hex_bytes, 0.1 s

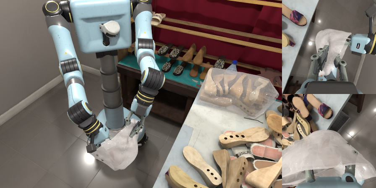R -98 688 402, 52 82 -24, -86 48 -21, 66. L -42 600 448, -36 87 -34, -93 -33 16, 2. Camera 895, 0 67 74, 100 0 0

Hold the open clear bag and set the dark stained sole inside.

8098057A38008008005D9800800800800800800FD1
